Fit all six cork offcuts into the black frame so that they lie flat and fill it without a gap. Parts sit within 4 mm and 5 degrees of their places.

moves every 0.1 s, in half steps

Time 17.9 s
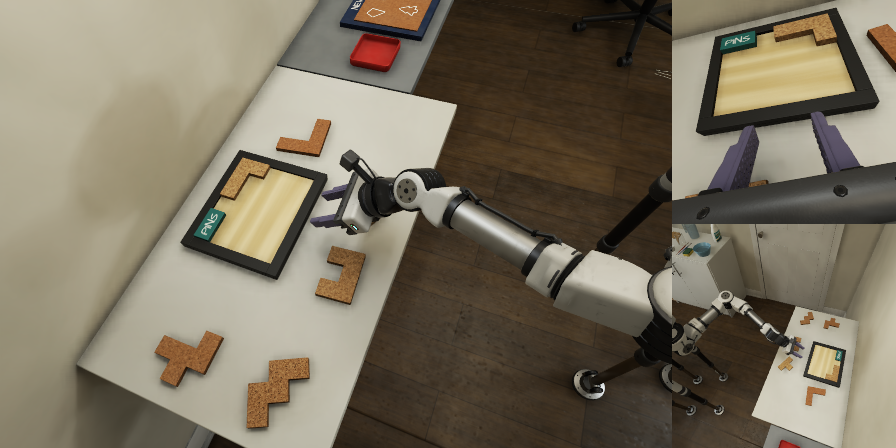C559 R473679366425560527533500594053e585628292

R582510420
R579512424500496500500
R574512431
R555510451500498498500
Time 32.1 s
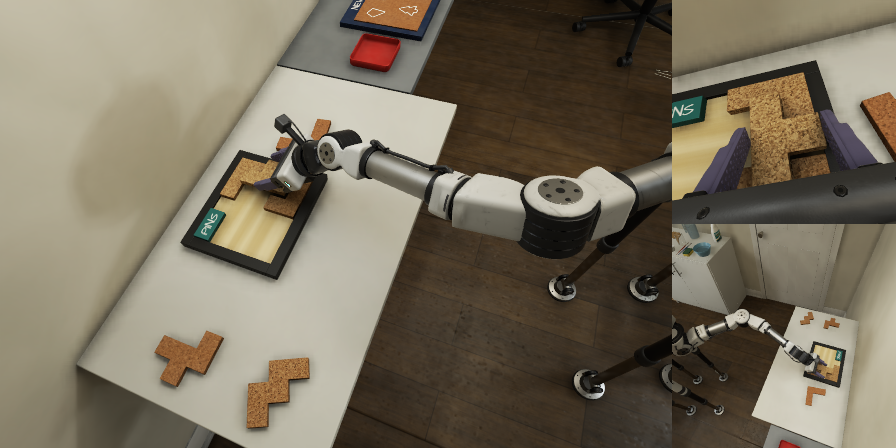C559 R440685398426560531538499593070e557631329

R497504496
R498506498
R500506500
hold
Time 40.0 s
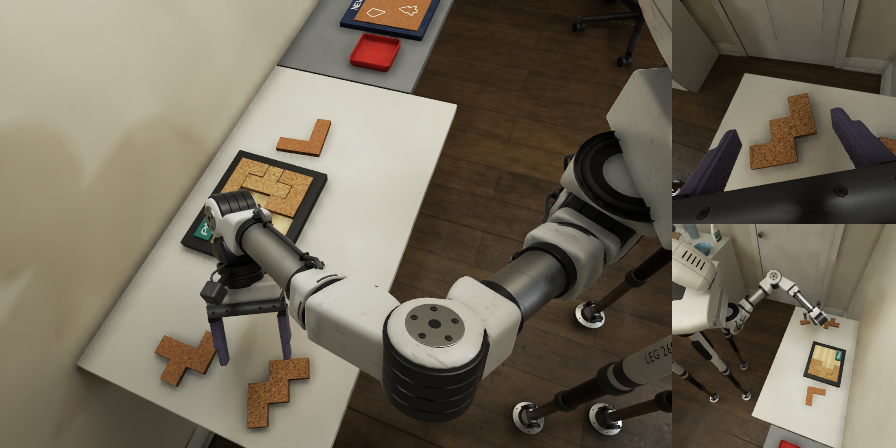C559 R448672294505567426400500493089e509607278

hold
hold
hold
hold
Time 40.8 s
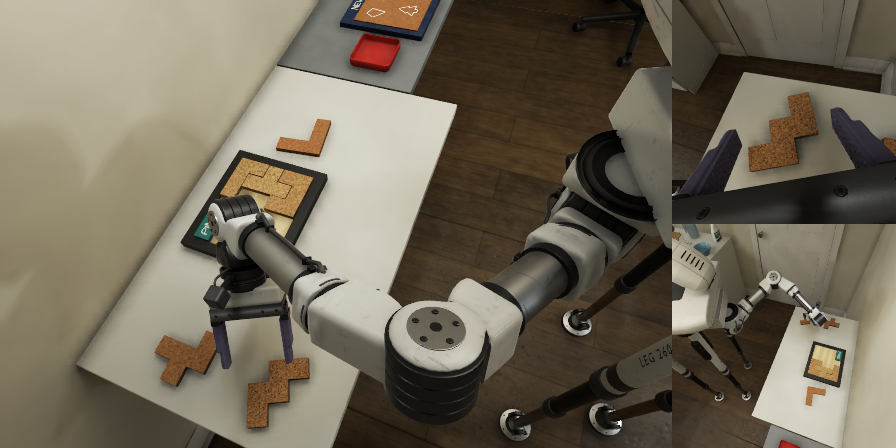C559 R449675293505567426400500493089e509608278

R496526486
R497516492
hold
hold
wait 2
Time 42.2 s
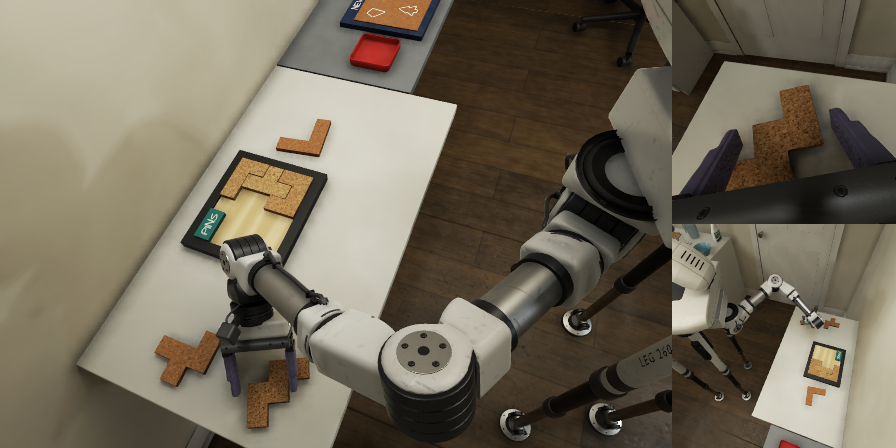C559 R448692285504566425400500494087e509617274

R500518500
R500510500
hold
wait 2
R500500500500500500478
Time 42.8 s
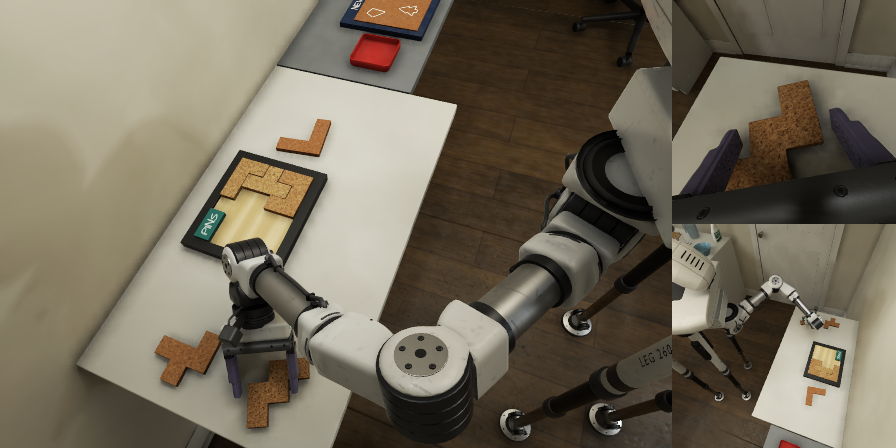C559 R448694285504566425400499494087e508618274

hold
hold
hold
hold
hold
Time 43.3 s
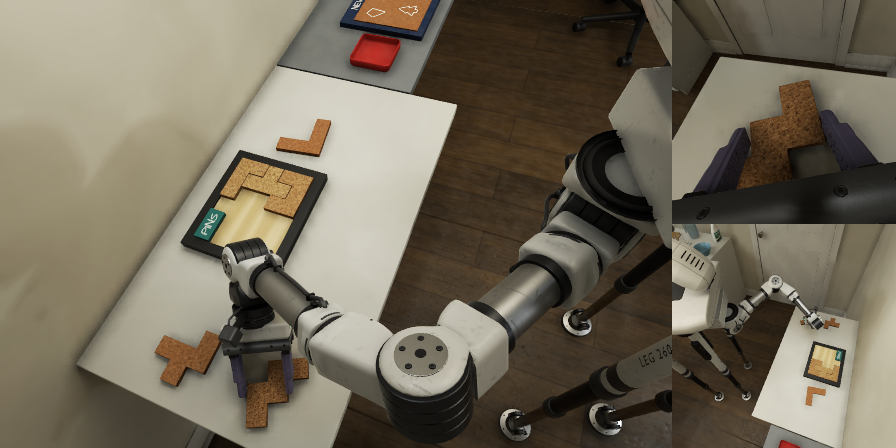C559 R448694285504566425400499494071e508618274

hold
hold
R500500500500500500494
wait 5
R500482502
R499462508500504500500
R496442525500516500500
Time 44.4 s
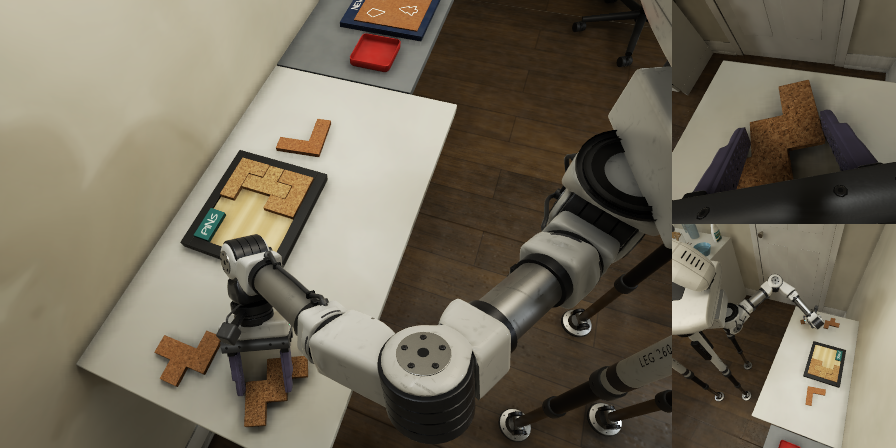C559 R448690286503566425400499495070e509616274

R492434542500528500500e511450508
R490450554500534500500e508456511
R489474560500538500500e502470512
R487488563500540500500e500482510
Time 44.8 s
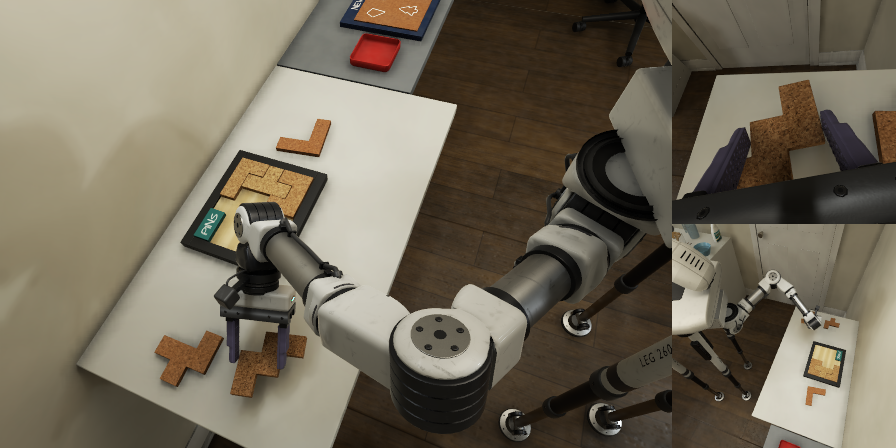C559 R446680296486566426402499518070e510608276

R487492563500540500500e500484510
R489494562500538500500e498486510
R487494563500538500500
R487494563500540500500
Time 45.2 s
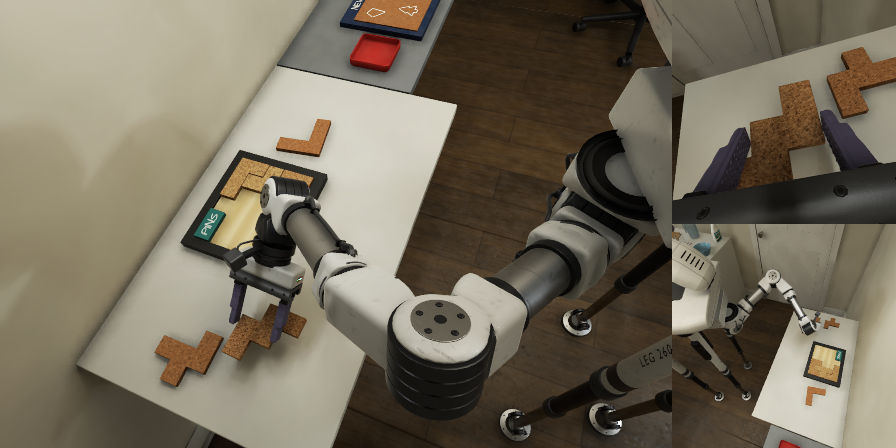C559 R444679309466566433411499545070e510605279

R489496562500540500500e499508496
R489498562500538500500e497522490
R489498560500538500500
R489498562500540500500e497512496
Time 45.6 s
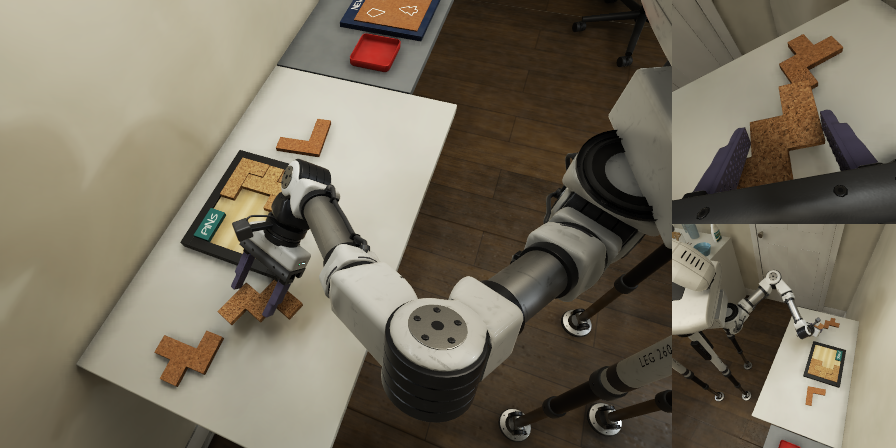C559 R442678323448566445427500568070e509607278

R489498562500540500500e497528490
R489500562502538500500e497528490
R487500563502538502500
R490500564500540502500
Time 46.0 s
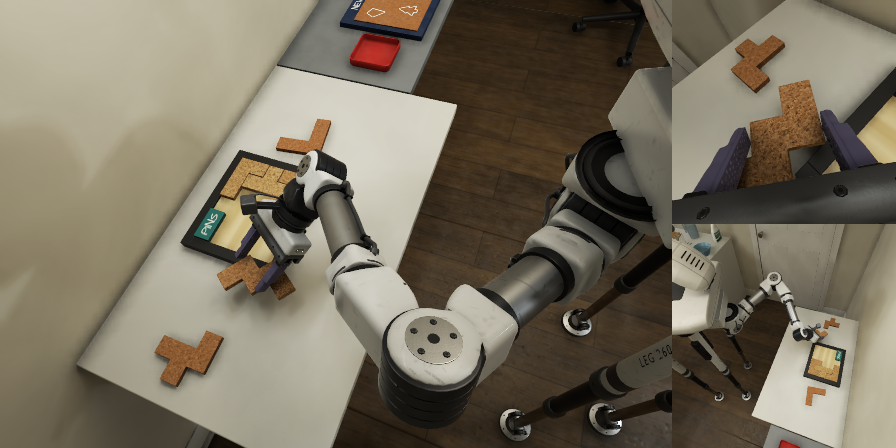C559 R440678336435566462449499586070e508611277

R490502564500540500500
R489504562500540500500
R489504562500540500500
R490504564500540500500
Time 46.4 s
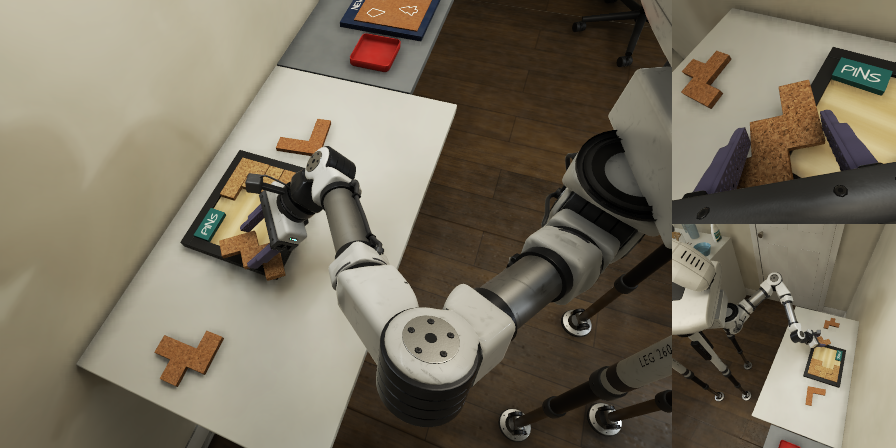C559 R438678349427566482476499597070e508612277

R490502564500540500500
R490504564500540500500
R489506562500538500500e495502505
R492510564500538500500e494502503
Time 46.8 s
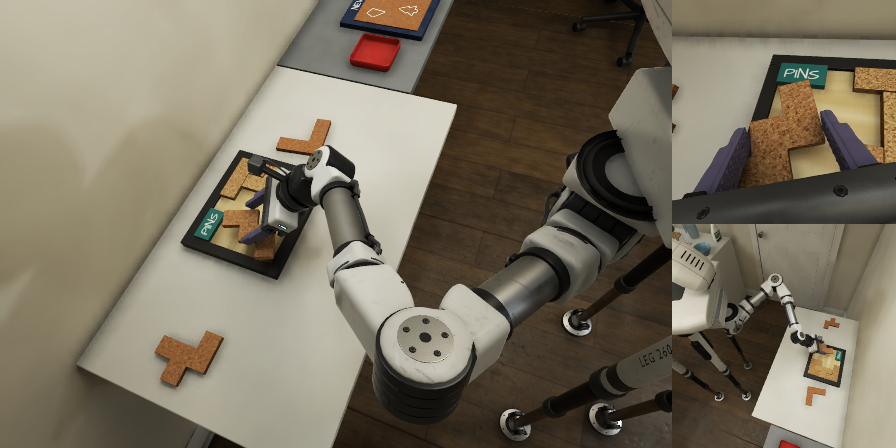C559 R436679363425566504504500600070e507613278

R492512564502540500500e493508507
R491514560502538500500
R492516554500534502500
R496518541500526502500
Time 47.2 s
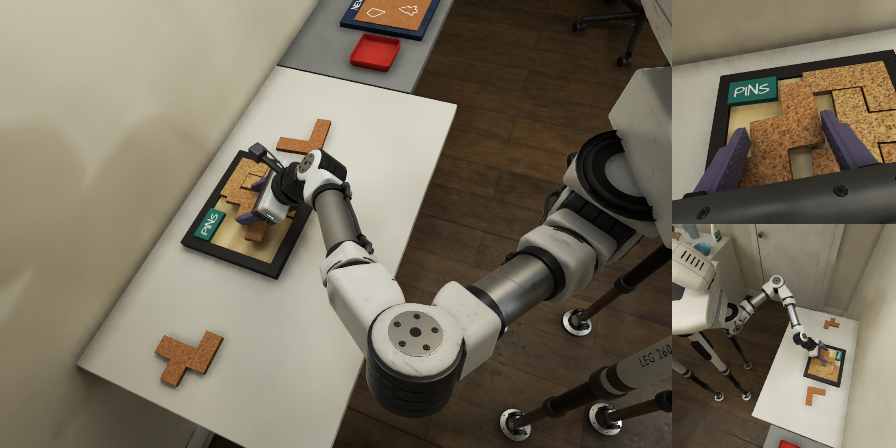C559 R434682375428565524531499595070e505615280

R498516525500516500500
R498510510
hold
R500500500500500500500
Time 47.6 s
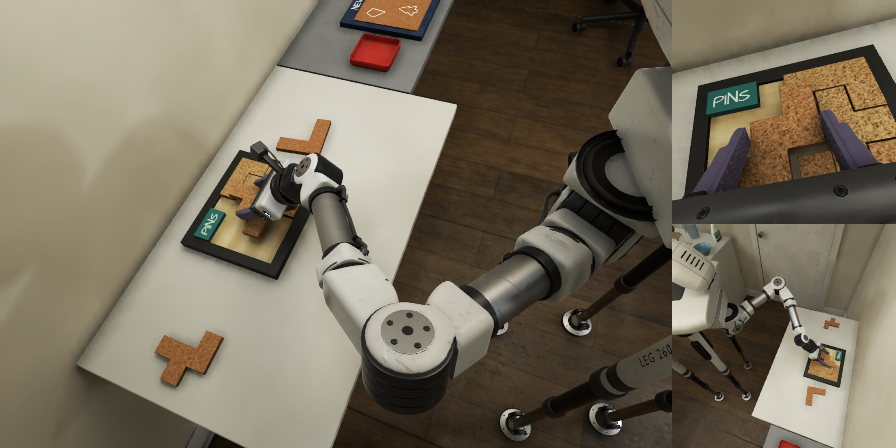C559 R434684379430565529538499593070e504617281

hold
R500500500
R504508501
R507514503500502500500
R505514503
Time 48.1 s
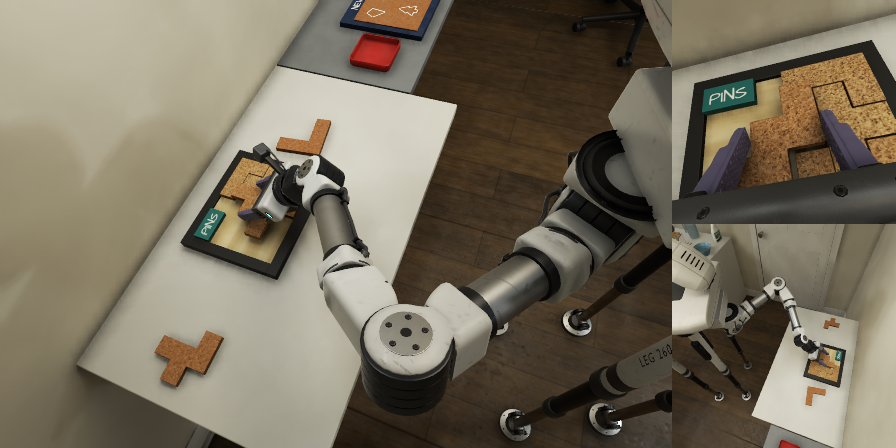C559 R435686379430565530539499592070e503618280

R502510502
R500508500
R500510500
R500512500
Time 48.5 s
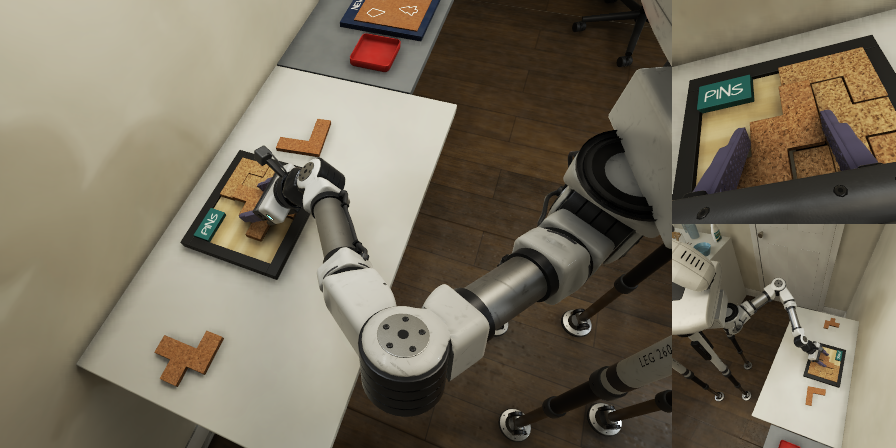C559 R435688379430565530539499592070e503620280

R500510500
R500506502
R501502504
R501500504
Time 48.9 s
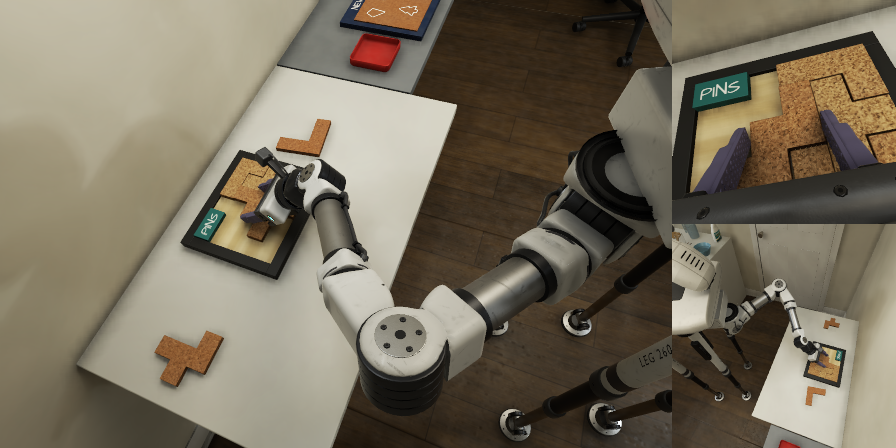C559 R435689380430565530539499592070e502621281

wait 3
R500498500500500500510
R500500500500500500508
hold
hold
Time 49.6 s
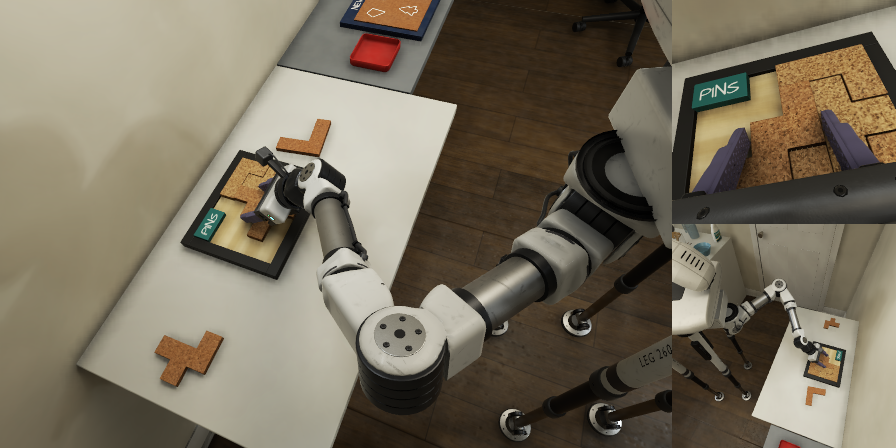C559 R435689380430565530539499592079e502621281

hold
hold
hold
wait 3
R505482505
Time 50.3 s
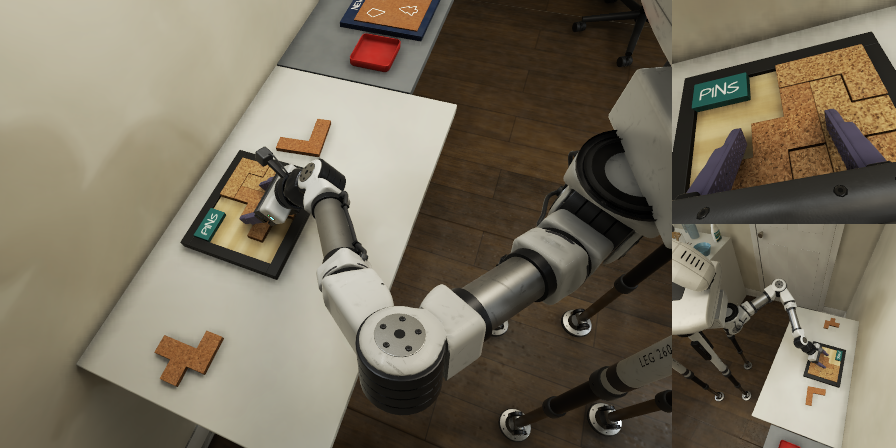C559 R435689380430565530539499592078e502621281

R510466515500498500500
R526456538500496500500
R545458566500494502475
R555472585500492502500
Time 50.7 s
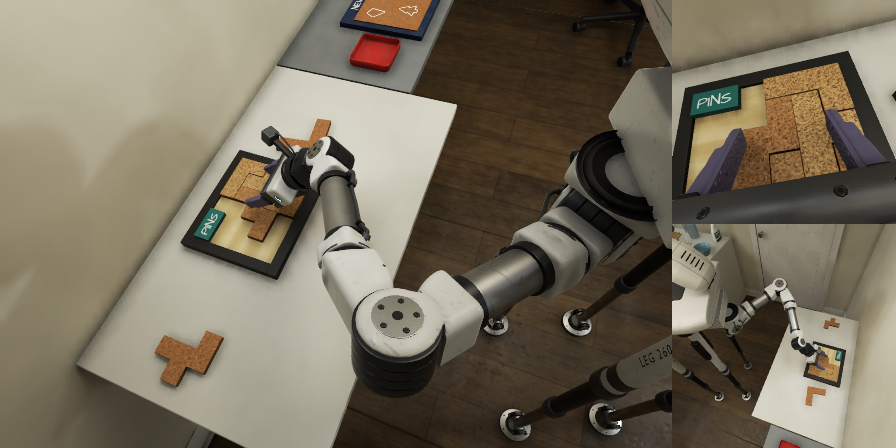C559 R440681387429565528536499593078e500616286

R561488594500490502500
R563498595500490500500
R563502595500492502500e459502603
R558504588500492502500
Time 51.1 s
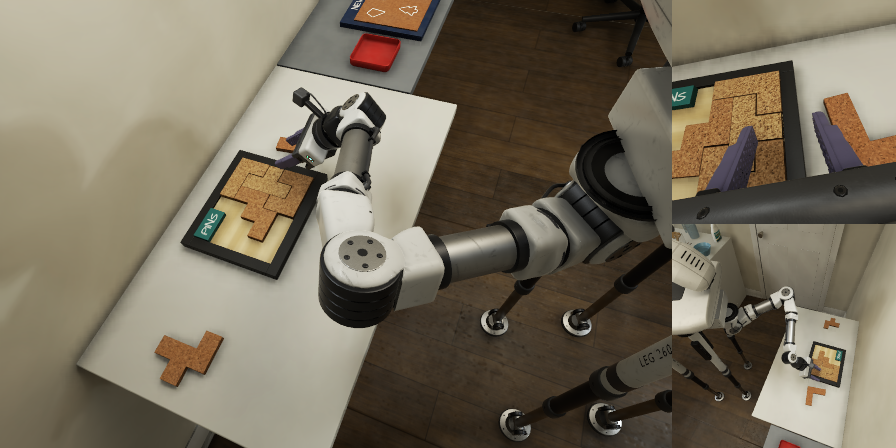C559 R453680407427564523530499595053e491617306

R553506581500492502500
R540504561500494500500
R526500538
R513498516
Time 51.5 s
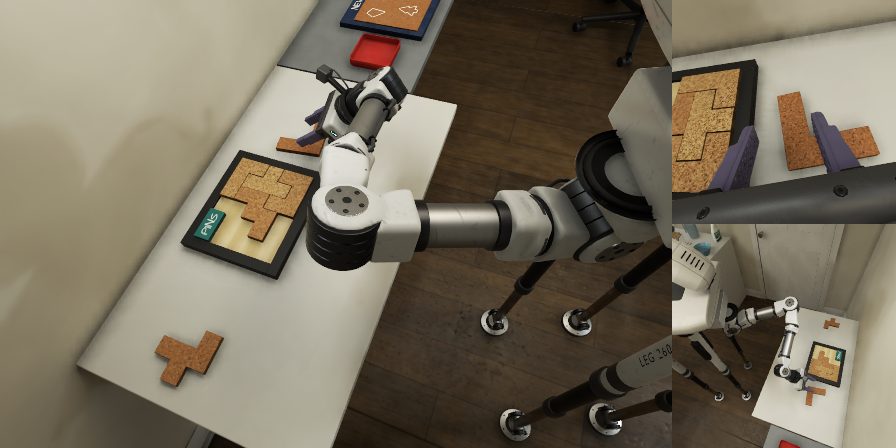C559 R462680420425564520526500597053e487619322

R505500505502500500500
hold
hold
R481506505500500500497
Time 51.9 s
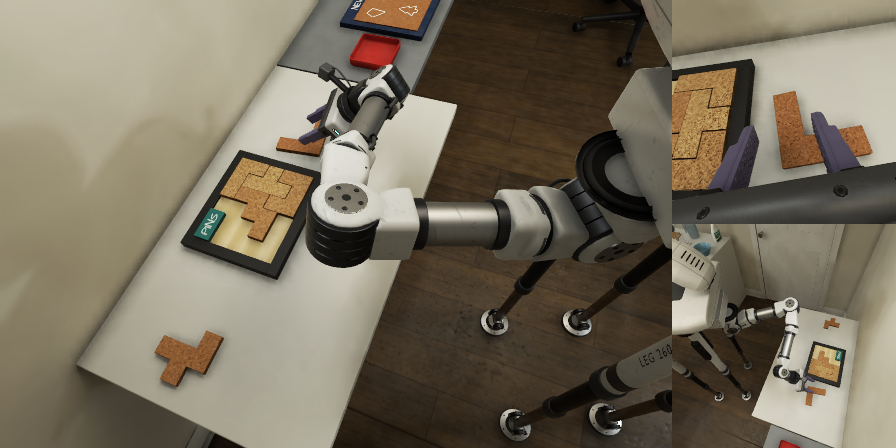C559 R463680420426563521526499597053e487619323

R463514510
R450524514
R448530516
R454532515
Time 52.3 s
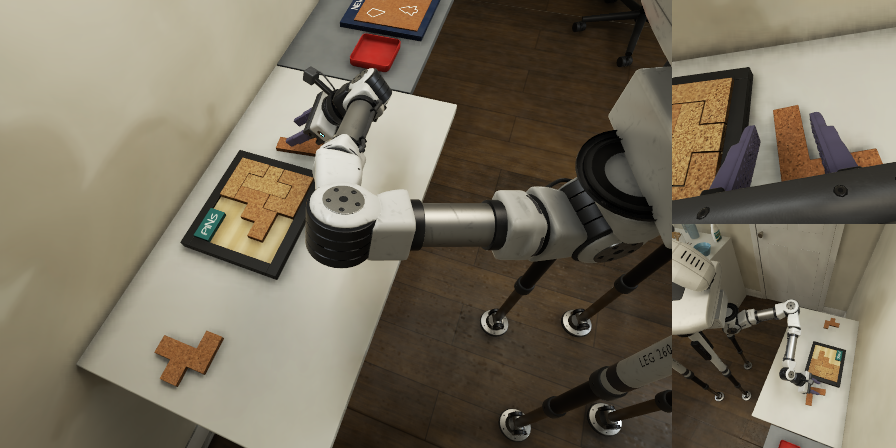C559 R453685423426564520526499597050e486623325

R465536511
R477534508
R486530504
R494522501
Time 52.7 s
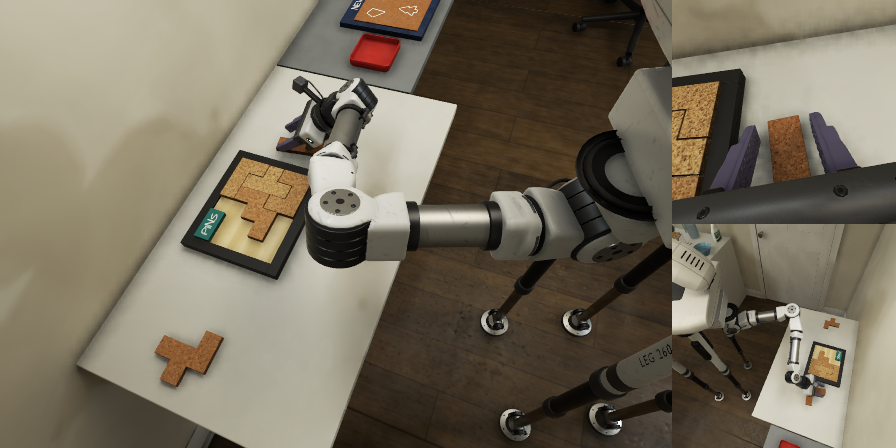C559 R448692425426564520526499597050e485628327

R500514500
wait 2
R500500500
hold
R500502500498500500479
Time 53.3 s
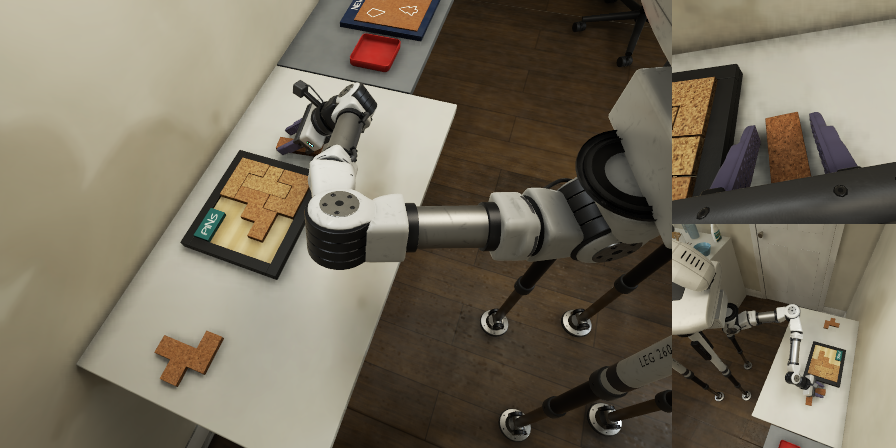C559 R448694425425563521526499597050e485629327

hold
hold
hold
hold
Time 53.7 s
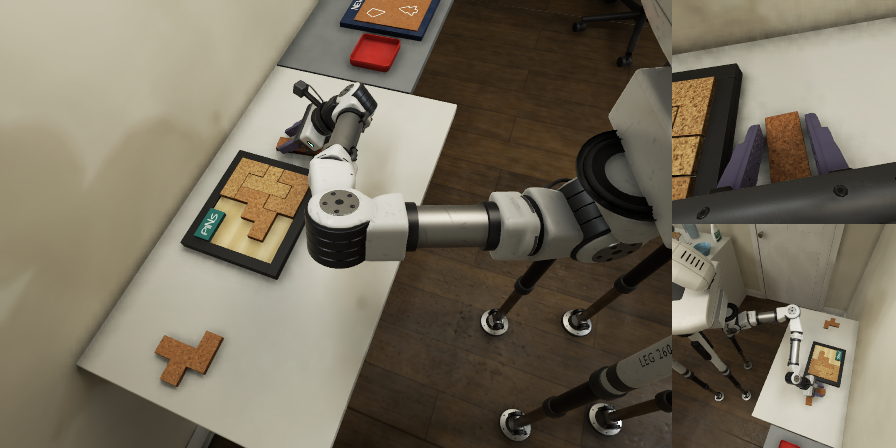C559 R448694425425563520526500597035e485629327

hold
hold
R500500500500500500495
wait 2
R498480498e502484498
R497460490e504470487
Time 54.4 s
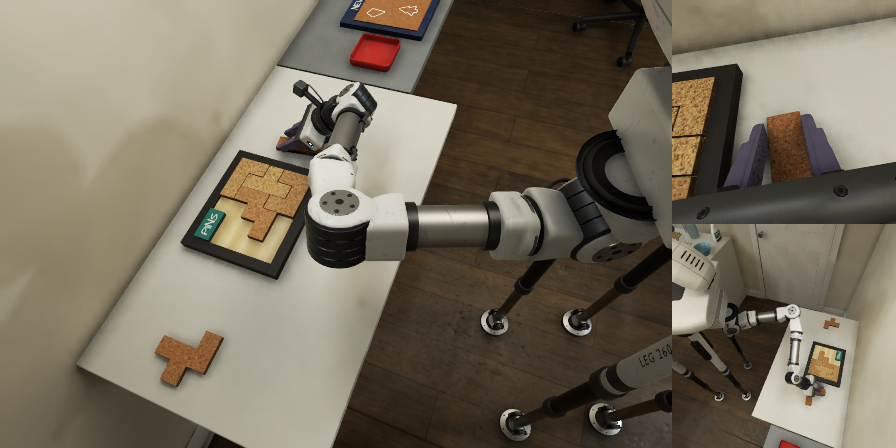C559 R447693425425563520526500597034e485628327

R491440467500502500500e510456458
R483434440502504500500e517452429
R470448413500504500500
R466472400500504500500
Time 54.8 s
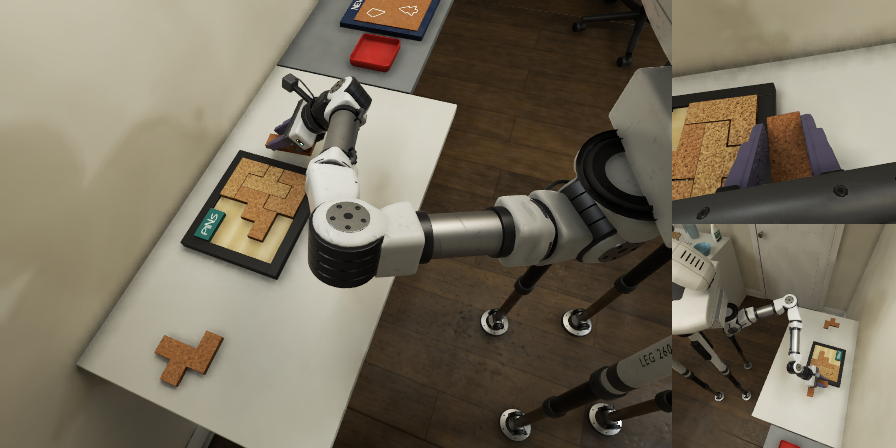C559 R444681414426563522528500596034e488619314

R465490392500506500500
R465496390500506500500
R465500388500506500500
R465502390e553486409
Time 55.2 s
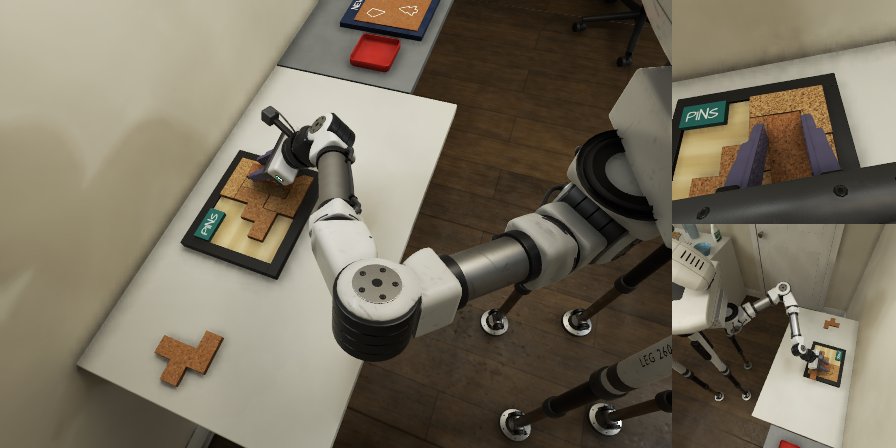C559 R437679391427563525532499595034e497617291

R465506390500504500500
R465510392498506500500
R468518398498506500500
R472524407500504498500
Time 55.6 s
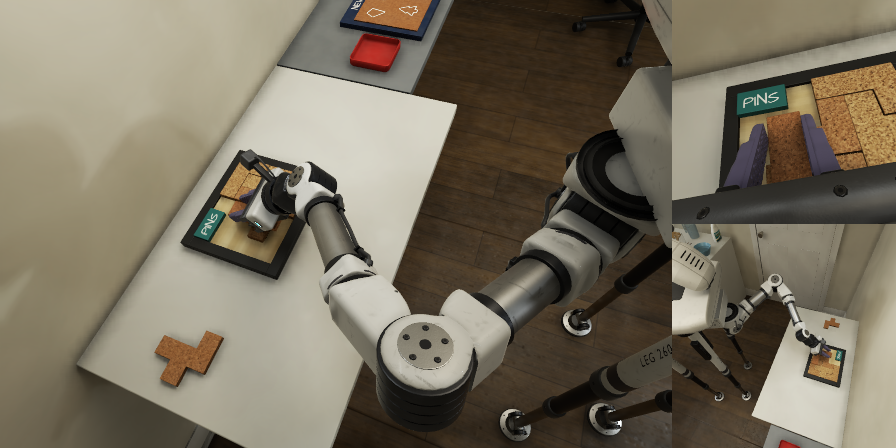C559 R430681369428563527535500594034e509615275

R477526433
R486522460500502500500
R495514483
hold
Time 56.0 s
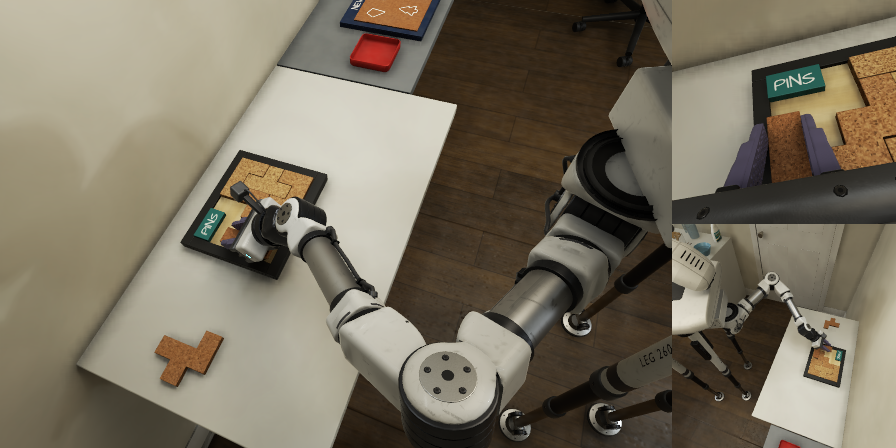C559 R426686359428563529537500593034e513617270

hold
hold
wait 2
R500500502
R502502502
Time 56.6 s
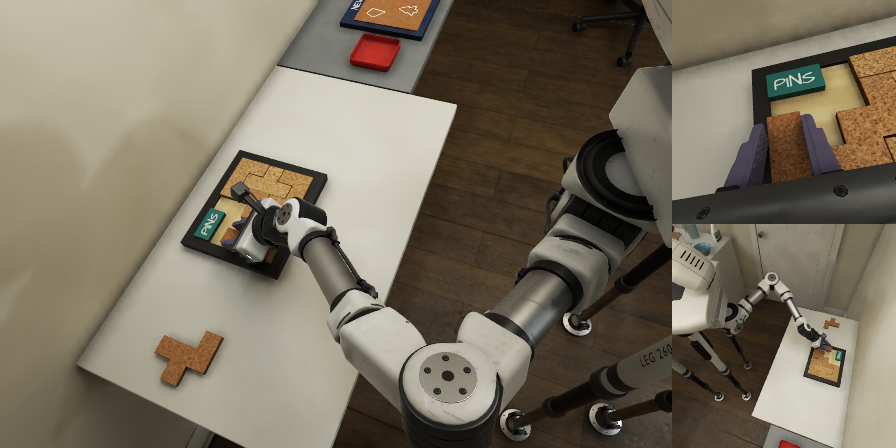C559 R426686359428564528537500593034e513617270

R502504502
R500506500
R500510500
R500512500
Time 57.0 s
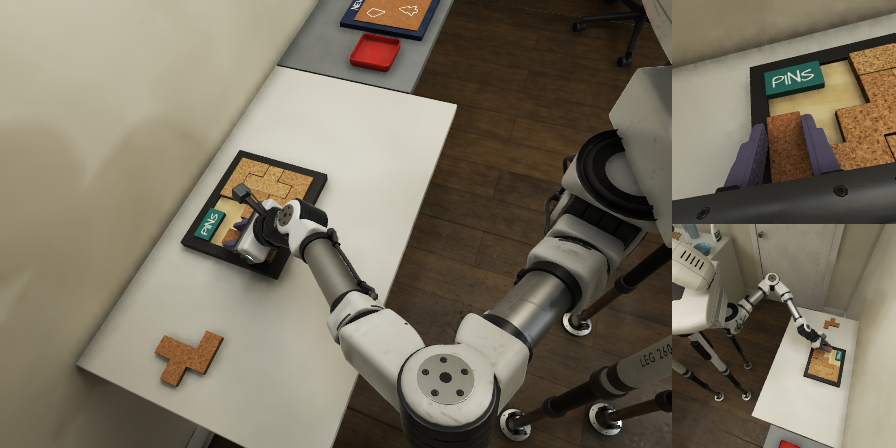C559 R427687359428564529537500593034e513618269

R500514500
R500514500
R500510500
R500504500
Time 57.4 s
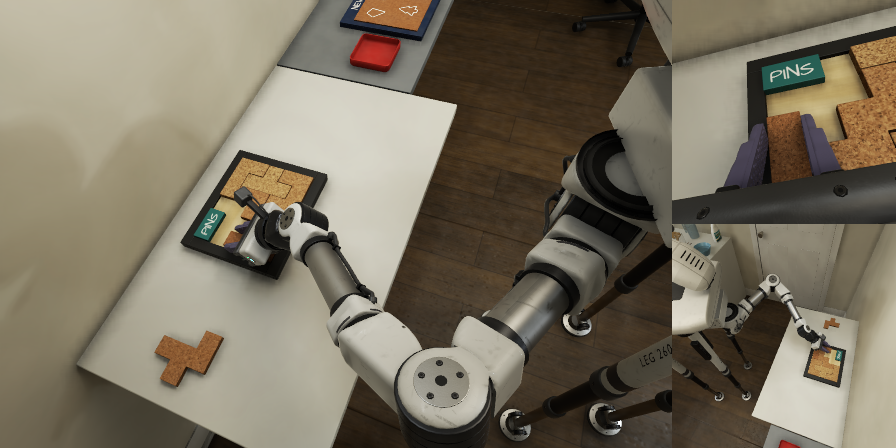C559 R427690359428564528537500593034e512620269

hold
hold
R500500500500500500510
R500500500500500500508
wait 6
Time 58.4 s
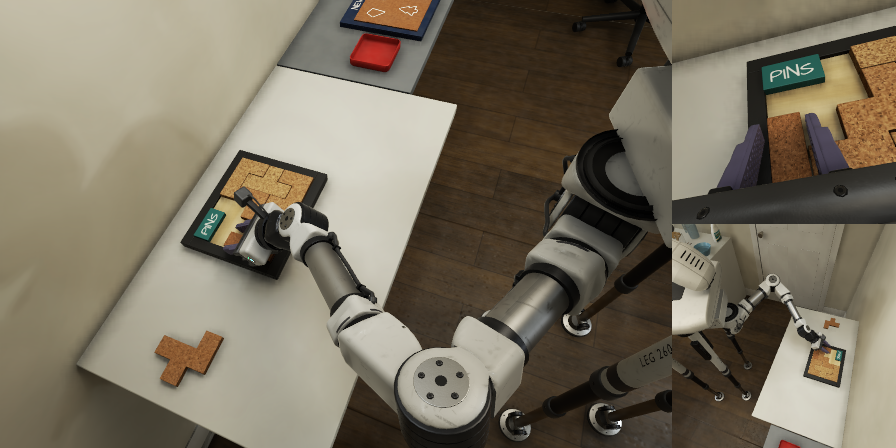C559 R427690359428564528537500593042e512621269

R499486496
R498470486
R494456460
R488454433500500500540
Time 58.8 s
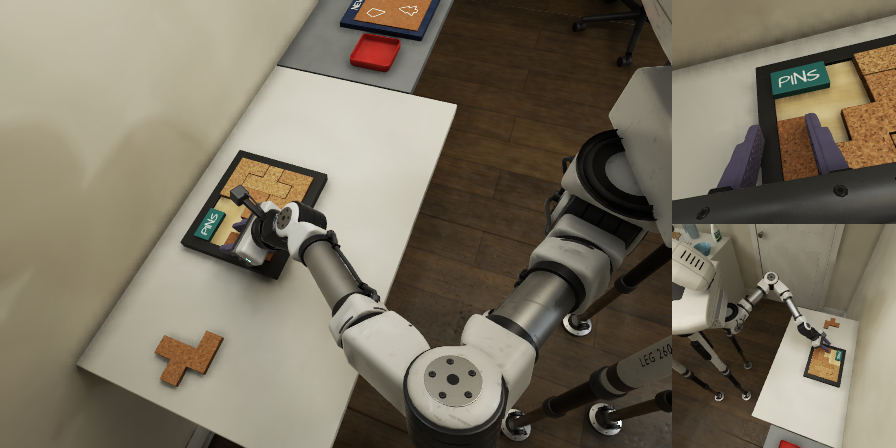C559 R426685356428564528537500593042e515615268

R482466410500500500540
R481484400500502500540e557488461
R482496396500502502540
R482502394502500502540e548500468
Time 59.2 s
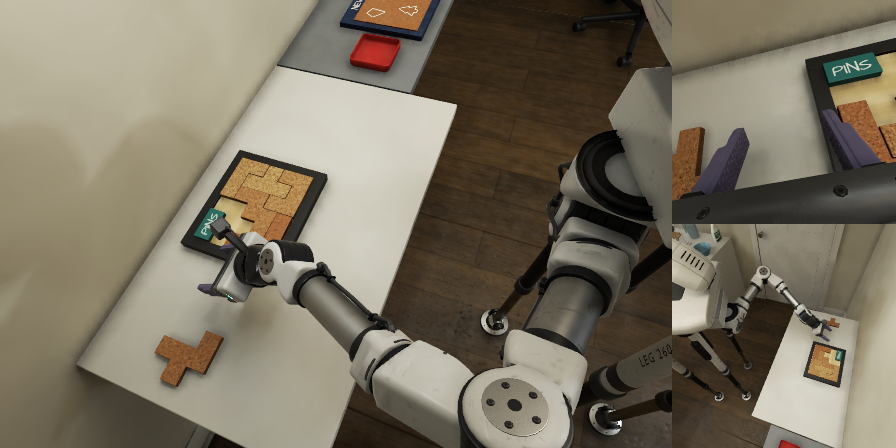C559 R422680336428563529537500593081e527610261

R482502394500500500530e541492477
R482508396e534494483
R483510403500502500500e525490490
R485508413e519494491
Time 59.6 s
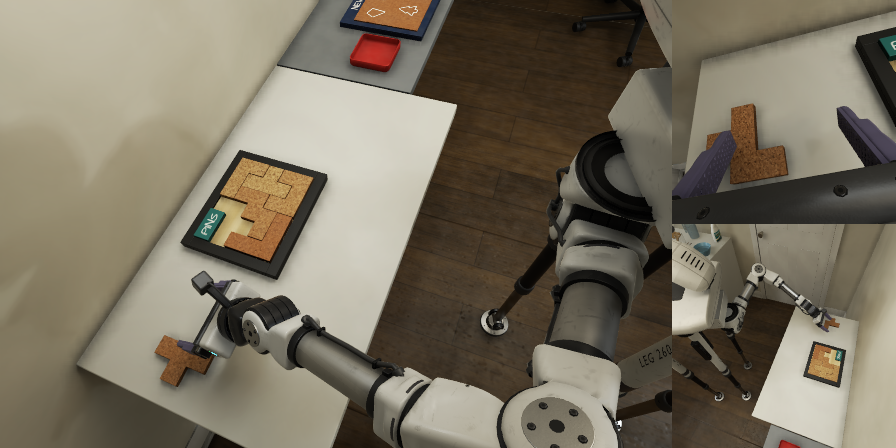C559 R418681314428563529537500593108e534608257

R488504437e516510487
R492504461
R497502482500500500500
hold
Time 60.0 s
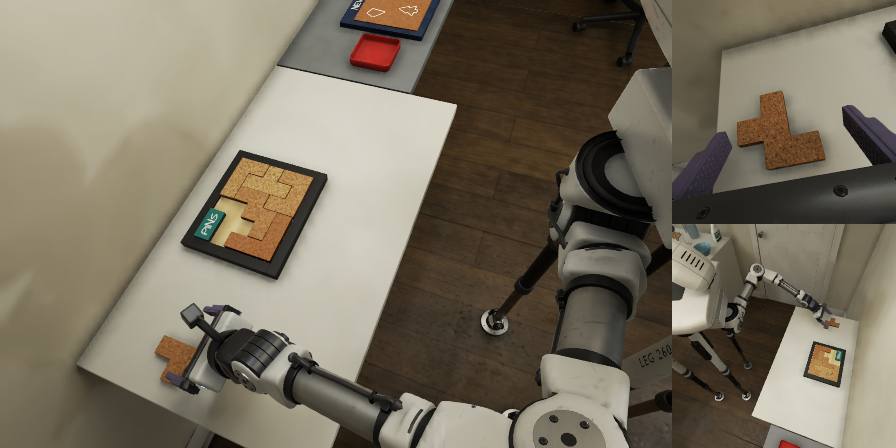C559 R416682304428562530538500593110e536610255

hold
hold
hold
hold
R498514502500500500477
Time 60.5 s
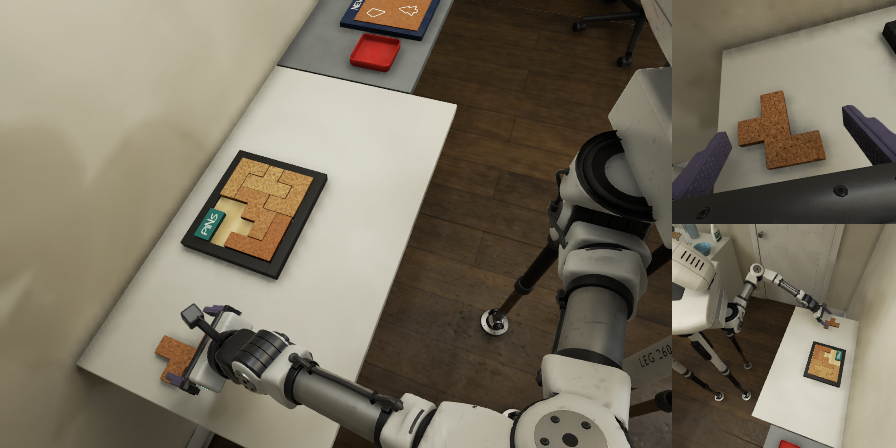C559 R416682304427562529538500593110e536610255

R495528505
R495538505
R496538503500498500500
R498534500
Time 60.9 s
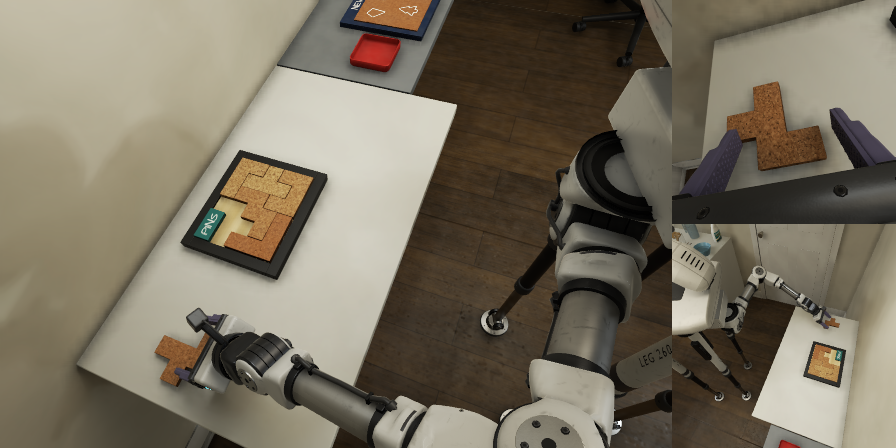C559 R415689305427562529537500593087e534615255

R498526500
R500520500
R500512500
hold
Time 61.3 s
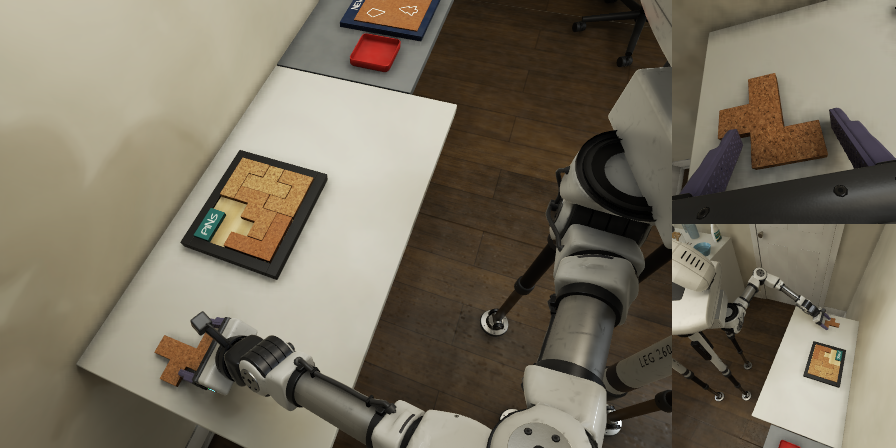C559 R415693305427562529537500593087e533619254

R500502500
hold
hold
R500500500500500500478
hold
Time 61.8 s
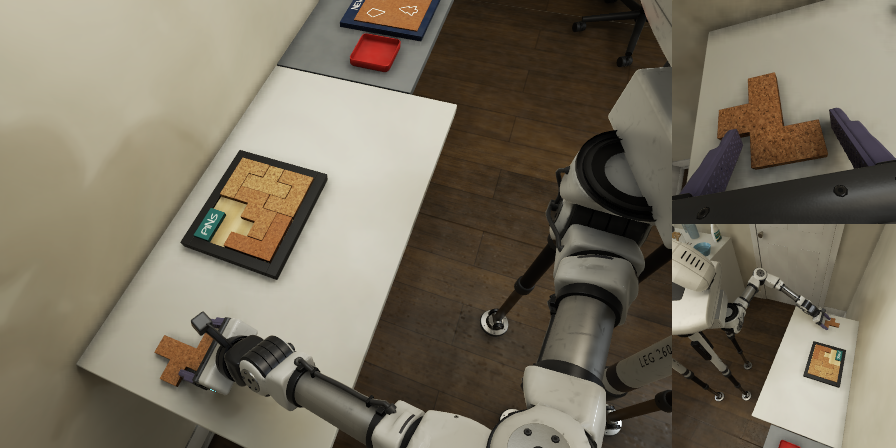C559 R415693305427562529537500593087e533620254

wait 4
R500500500500500500494
hold
hold
R500482502
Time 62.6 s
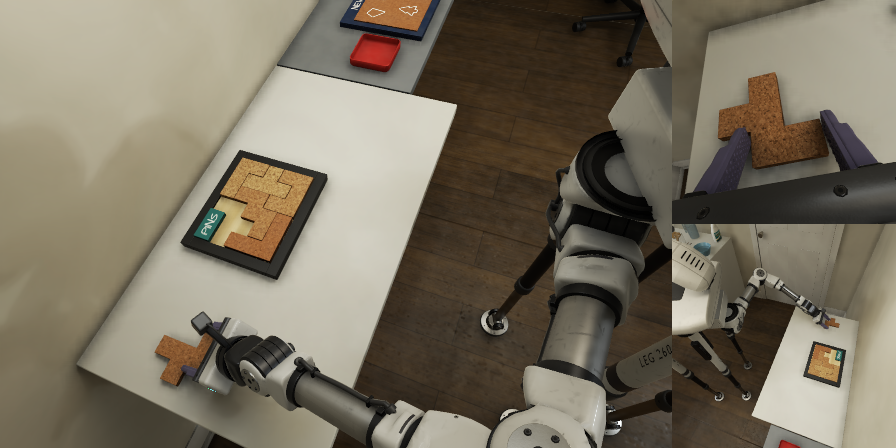C559 R415693305427562529537500593070e533620254

R501464506500496500500
R502444524500484500500
R502438542500474500500
R500450555500466502500
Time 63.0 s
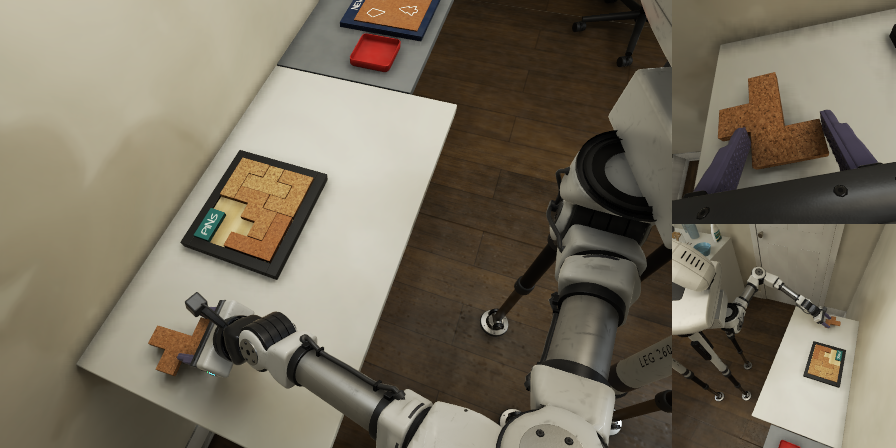C559 R416683310425563522528500596070e534618254

R501472561500462502500
R502486562500460502500
R502490562500460500500
R504492562500460500500
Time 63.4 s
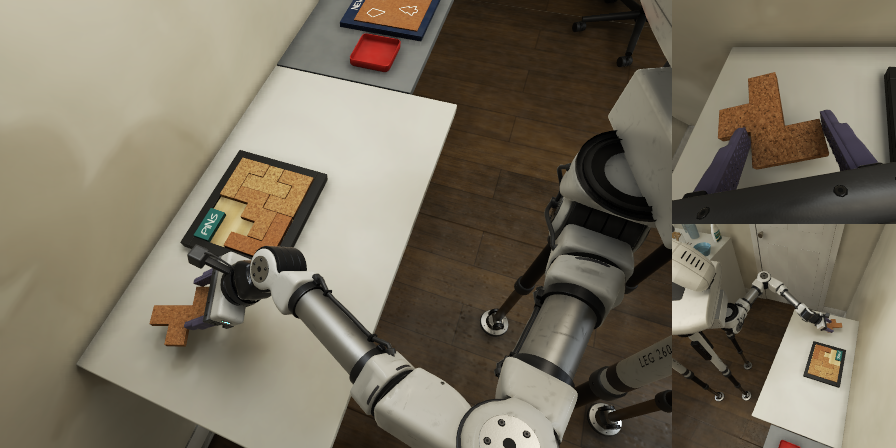C559 R416679323422562501500499600070e524624259

R504494562500460500500
R504498564500462500500
R503498562500462500500
R505500562500460500500
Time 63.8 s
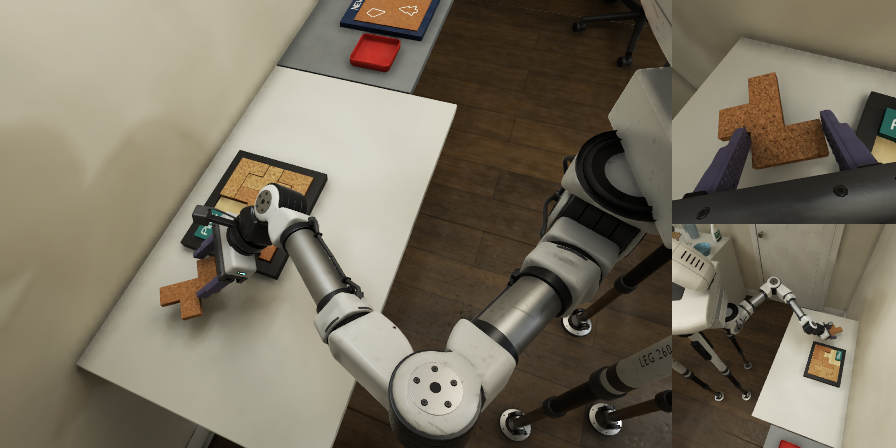C559 R417678336425562479473499596070e508626272

R505500562500460500500
R505500562500462500500
R504500562500462498500
R506502564500462498500
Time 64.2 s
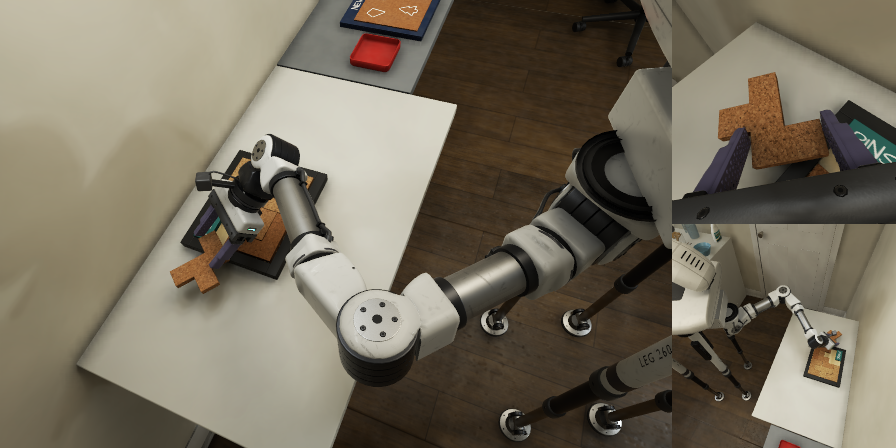C559 R418678349434563459447499585070e495628291

R506504564500462500500
R506506564498462500500e463494613
R506506564500462500500e472474618
R506506564500462500500e480472620
